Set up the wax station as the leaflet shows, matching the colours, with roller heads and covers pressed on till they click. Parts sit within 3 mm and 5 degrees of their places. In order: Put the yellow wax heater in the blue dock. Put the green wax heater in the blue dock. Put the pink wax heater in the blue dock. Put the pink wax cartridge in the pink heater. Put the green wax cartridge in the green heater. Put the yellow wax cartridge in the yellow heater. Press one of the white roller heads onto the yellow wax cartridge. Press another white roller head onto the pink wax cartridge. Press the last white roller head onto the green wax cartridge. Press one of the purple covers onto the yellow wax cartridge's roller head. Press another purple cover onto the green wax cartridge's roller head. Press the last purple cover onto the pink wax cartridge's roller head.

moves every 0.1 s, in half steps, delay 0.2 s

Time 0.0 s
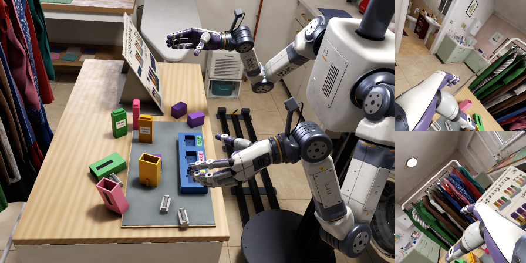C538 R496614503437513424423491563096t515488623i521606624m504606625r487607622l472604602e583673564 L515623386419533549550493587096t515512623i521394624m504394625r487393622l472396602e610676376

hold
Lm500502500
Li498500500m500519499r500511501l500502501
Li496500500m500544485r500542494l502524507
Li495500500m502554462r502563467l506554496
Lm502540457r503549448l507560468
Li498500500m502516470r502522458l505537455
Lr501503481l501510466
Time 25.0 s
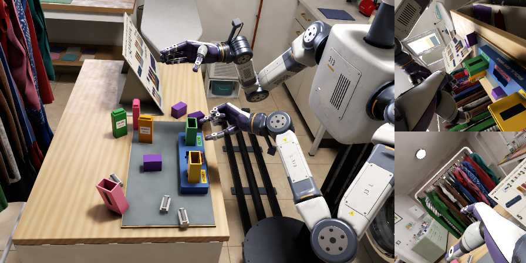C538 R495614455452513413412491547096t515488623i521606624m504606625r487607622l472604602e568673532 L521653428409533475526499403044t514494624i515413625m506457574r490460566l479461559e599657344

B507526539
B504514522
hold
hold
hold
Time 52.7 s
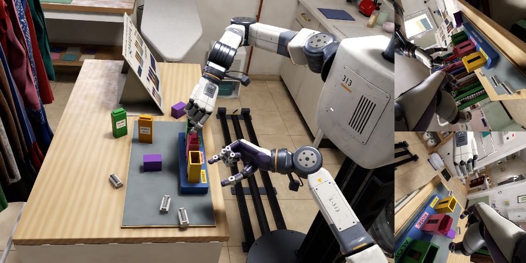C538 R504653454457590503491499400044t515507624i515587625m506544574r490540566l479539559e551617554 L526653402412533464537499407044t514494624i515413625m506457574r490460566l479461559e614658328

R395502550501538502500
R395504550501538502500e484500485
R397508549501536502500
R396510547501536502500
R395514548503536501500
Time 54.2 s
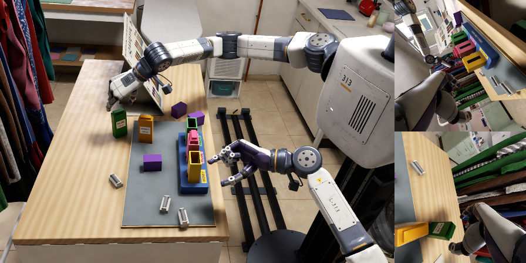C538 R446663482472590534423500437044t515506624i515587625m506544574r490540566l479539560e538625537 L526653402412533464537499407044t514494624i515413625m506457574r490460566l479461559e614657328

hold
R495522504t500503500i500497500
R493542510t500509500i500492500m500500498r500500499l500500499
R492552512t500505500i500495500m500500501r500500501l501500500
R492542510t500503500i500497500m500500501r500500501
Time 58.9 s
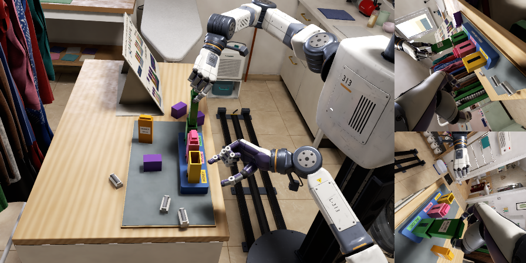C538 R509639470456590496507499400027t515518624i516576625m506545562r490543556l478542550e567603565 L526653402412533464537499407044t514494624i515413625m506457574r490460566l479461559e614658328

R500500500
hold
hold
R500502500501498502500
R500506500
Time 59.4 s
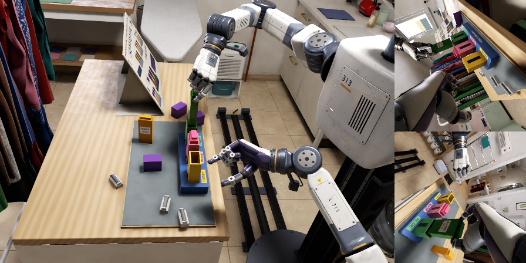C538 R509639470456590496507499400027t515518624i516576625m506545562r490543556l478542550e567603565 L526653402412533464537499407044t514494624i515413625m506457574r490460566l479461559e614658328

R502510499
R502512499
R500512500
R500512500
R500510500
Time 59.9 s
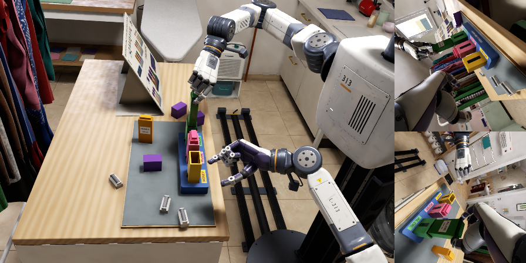C538 R509642470456590496508500400027t515518624i516576625m506545562r490543556l478542550e567603565 L526653402412533464537499407044t514494624i515413625m506457574r490460566l479461559e614658328

R500512500
R500510500
R500506500
hold
hold
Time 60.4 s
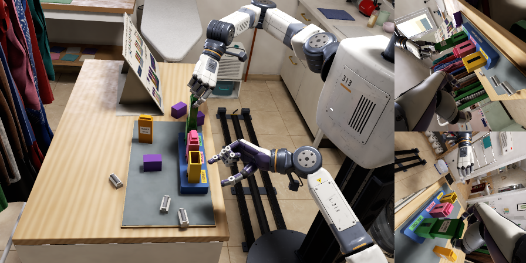C538 R509644470456590496508500400027t515518624i516576625m506545562r490543556l478542550e568603565 L526653402412533464537499407044t514494624i515413625m506457574r490460566l479461559e614658328

R500526500
R500552500502500499500
R500572500
R500576500
R502568499
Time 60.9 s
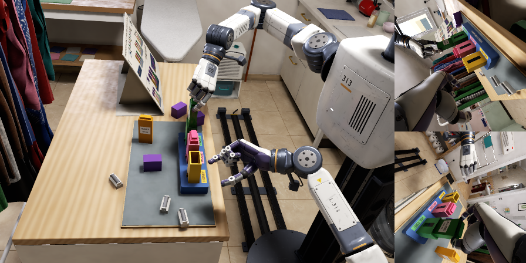C538 R509653470456590497508501400027t515518624i516576625m506545562r490543556l478542550e567604565 L526653402412533464537499407044t514494624i515413625m506457574r490460566l479461559e614658328

R502552499
R502530499
hold
hold
hold
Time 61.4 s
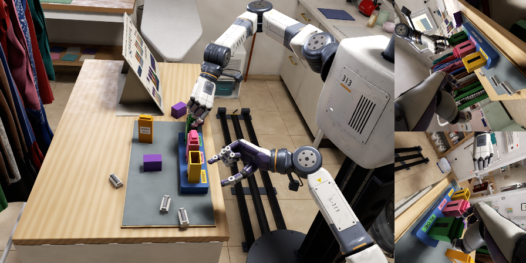C538 R509664470456590497508500400027t515518624i515576625m506545562r490543556l478542550e566606565 L526653402412533464537499407044t514494624i515413625m506457574r490460566l479461559e614657328

hold
Rt501510499i501490499
Rt501500500i500499500
Rt500498500i500502500
R500500500t500496500i500504500
Rt500494500i500506500m500499503r500499502l500499501
Rm500499507r500497503l501498505
Rt500498500i500502500m500499508r500498506l500499504
Rm500500506r500499504l501498504
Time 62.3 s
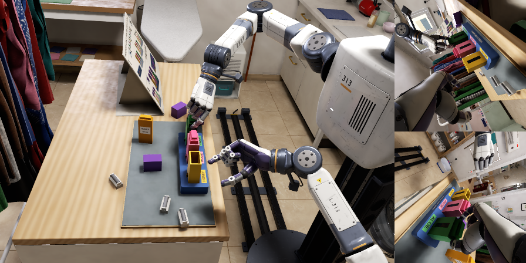C538 R509664470456590497508501400036t515512624i515581625m506544564r490542557l478541551e566606565 L526653402412533464537499407044t514494624i515413625m506457574r490460566l479461559e614658328

Rm500500505l501499504
R502492499r500500502l501499504 L504494494503502497500
R504480500r500500502 L509484485508504490500
R510466502r500500502 L515468475516504482500
R513456500r500500502l500500501 L517456470520506477500
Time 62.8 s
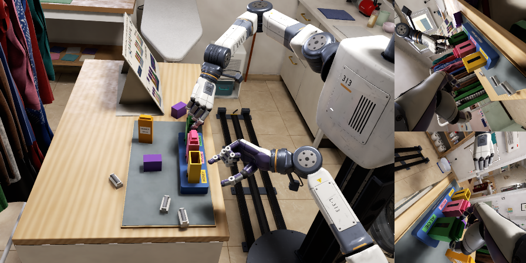C538 R509663470456590497508500400037t515511624i515582625m506543574r490540562l479539558e567605565 L526653402413534466537500407044t514494624i515413625m506457574r490460566l479461559e614655325

R499456503500502500500t500505500i500495500r500500503 L516446468521506473500
R469462503499506498500 L515442471522508470500
R433476508501508497500i500495500 L514440472521506469500
R412490509501508497500t500504500i500497500 L514440472521506469500
R400500513501508497500t500502500i500497500e453532473 L512440473520504467500
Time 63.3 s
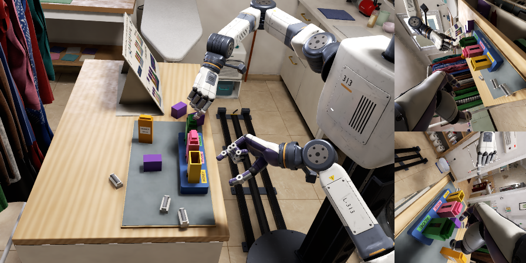C538 R507653471456590498506500400031t515515624i515578625m506543574r490540566l479539559e566606564 L531642395421557478532508406044t514494624i515413625m506457574r490460566l479461559e614640315

R398506513499508498500t500509499i500491499m500500498r500500498l500501498 L514438472517504466500
R402512512499508498500t500503500i500497500m500500501r500500499l501500500 L514438474515504467500
R407520512499510498500t500499500i500502500m500500501r500500501l500500501 L514438474515504465500
R419526511499508498500t500497500r500500501 L514440472514502463500
R440532508502506499500 L514442469512502464500
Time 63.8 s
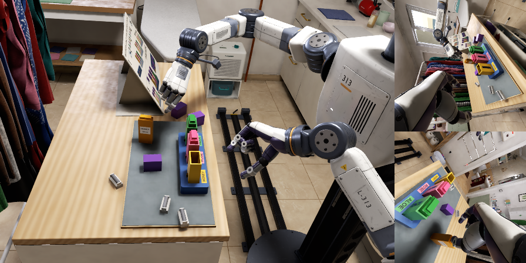C538 R483654474459591500499500400021t515521624i515572625m506543574r490540565l479539559e554614557 L535627389439579490532513406044t514494624i515413625m506457574r490460566l479461559e613625310

R467528504500504500500 L515450471510502469500
R486516502501504502500 L517460475508502474500
L513476481504502480500
L507488490
R500500500500500500500
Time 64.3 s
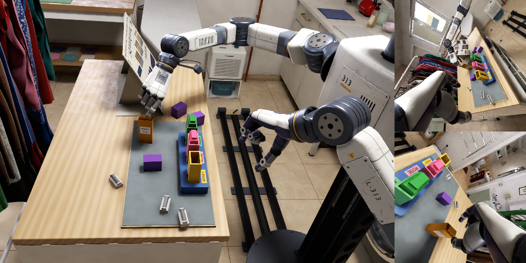C538 R472660475459591502494500400025t515519624i515575625m506543574r490540566l478539560e550617553 L540615382463593499534513407044t514494624i515413625m506457574r490460566l479461559e610616309

hold
hold
hold
R494522501t500504500i500496500
R487542501t500505500l501500499
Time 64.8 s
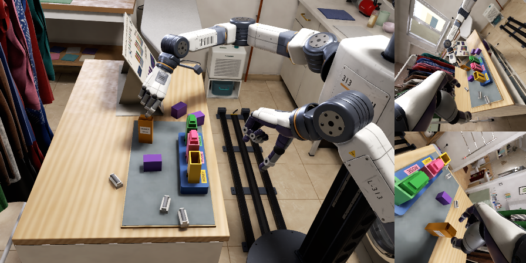C538 R472660475459591502494500400025t515519624i515575625m506543574r490540566l478539560e550617553 L540615381464593499534512407044t514494624i515413625m506457574r490460566l479461559e610616309

R486552502l501500500
R487542501t500501500
R494526501t500507499i500492499m500500499r500500498l500500499
Rt500502500i500497500m500501500r499500500l499500500
Rt500504499i500495499m500500499l500500499
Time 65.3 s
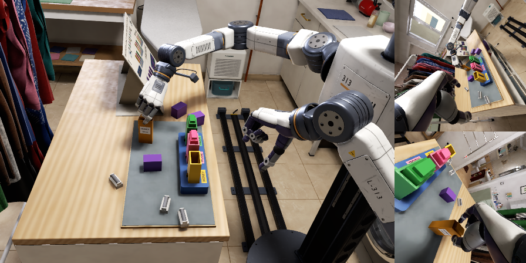C538 R469669476460591502494500400017t515524624i515570625m506543574r490540566l479539559e549621551 L540615381464593499534512407044t514494624i515413625m506457574r490460566l479461559e610616309

R502500499t500509498i501491498m500500497r500500497l500500498
Rt501515496i502485496l501501497
Rt501515496i502486496m500500497
Rm500500497r500500497l501501498
R500500500t502515496i502485496m500500497l500500498
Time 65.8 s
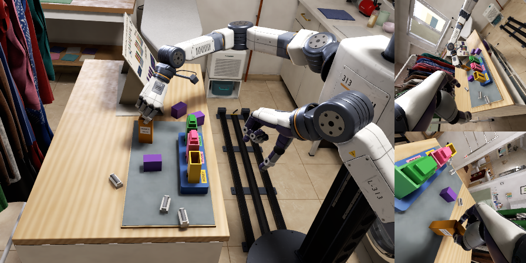C538 R470669475459591502494500400009t515530623i516564624m506543570r490540562l479540556e549621551 L540615381464593499534512407044t514494624i515413625m506457574r490460566l479461559e610616309

Rm500500497r500500497l500500498
Rm500500497r500501497l500500498
hold
Rm500500497r500501498l500501498
hold
R500488500m500501498r500501498l500501498
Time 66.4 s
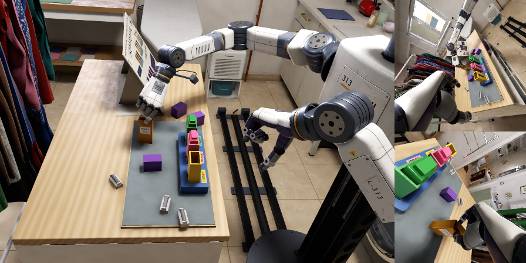C538 R470669475459591502494500400009t515530623i516564625m506544564r490541558l478541552e549621551 L540615381464593499534512407044t514494624i515413625m506457574r490460566l479461559e610616309

R500464500
R503436497500490500500
R509414491500478500500
R517410484500468500500
R524418476500462500500e480484485
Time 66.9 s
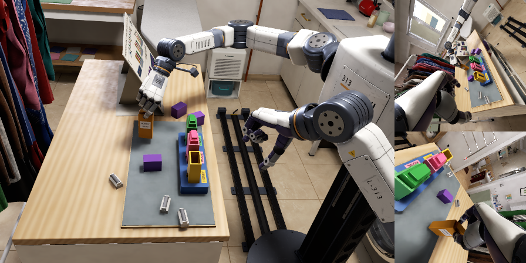C538 R471657474459591499504500400009t516530623i516564625m506545563r490542556l478542551e549619551 L540615381464593499534512407044t514494624i515413625m506457574r490460566l479461559e610616309

R530432469500460500500e479486483
R532442464500460500500
R535452462500460500500
R536460459499460498500
R536464459499460498500
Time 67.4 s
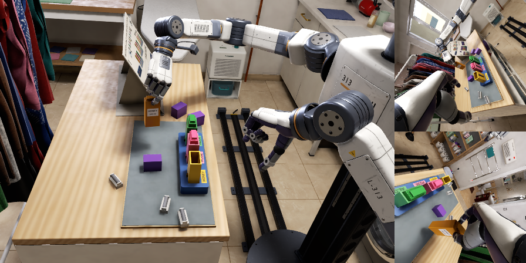C538 R477642467461591487534501406009t516530623i516564625m506545563r490542556l478542551e544616547 L540615381464593499534512407044t514494624i515413625m506457574r490460566l479461559e610616309

R536468459499460498500
R538472458500460500500
R540478458500462500500
R539480456500460500500
R539484456502460499500
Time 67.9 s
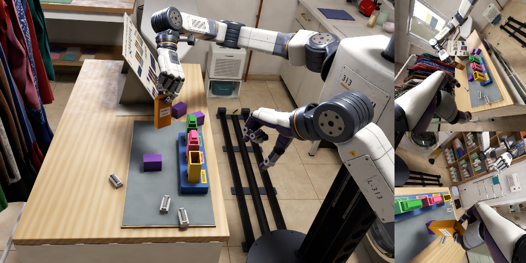C538 R488634455469591473566500424009t516530623i516564625m506545563r490542556l478542551e537617539 L540615381464593499534512407044t514494624i515413625m506457574r490460566l479461559e610616309

R537486457502460499500
R537490457500462500500e475498461
R538492458499462498500e478500462
R538494458499460498500e475498454
R536498459500460500500
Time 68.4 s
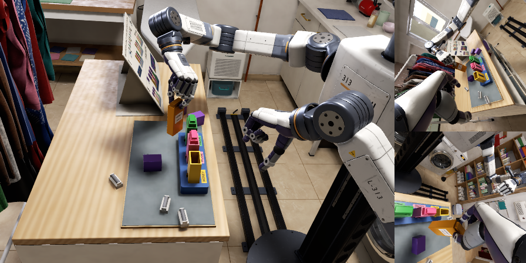C538 R498632444480591464587500451009t516530623i516564625m506545563r490542556l478542551e531617529 L540615381464593499534512407044t514494624i515413625m506457574r490460566l479461559e610616309

R535502457500460500500
R534506458500462500500
R533508461500460500500
R530514464500460500500
R527520468500462500500
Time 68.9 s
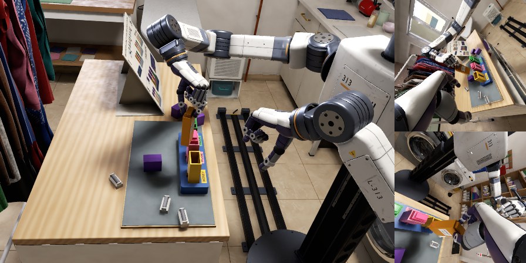C538 R506633435492591460598500480009t516530623i516564625m506545563r490542556l478542551e525618517 L540615381464593499534512407044t514494624i515413625m506457574r490460566l479461559e610616309

R520524476499466498500e490502463
R513526485500472500500e492490477
R506520493500480500500e495488489
Re498494495
R502502499
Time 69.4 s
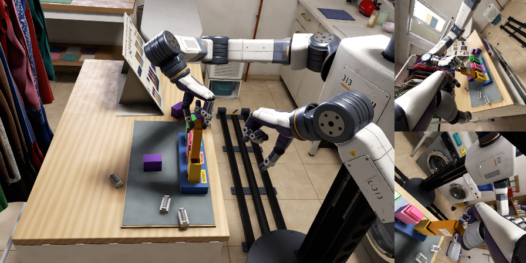C538 R511638429503591459600500507009t516530623i516564625m506545563r490542556l478542551e523618509 L540615381464593499534512407044t514494624i515413625m506457574r490460566l479461559e610616309

hold
hold
R500500500
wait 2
R500502500
R498506501499498498500
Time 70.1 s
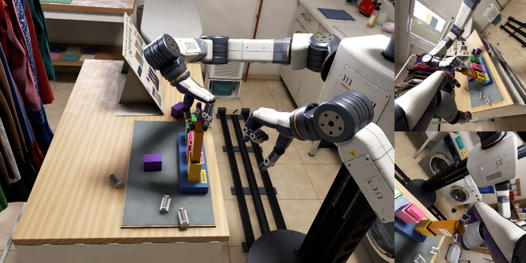C538 R511639429503591459600500508009t516530623i516564625m506545563r490542556l478542551e523618509 L540615381464593499534512407044t514494624i515413625m506457574r490460566l479461559e610616309

R498508501
R500510500
R500510500
R500512500
R500512500
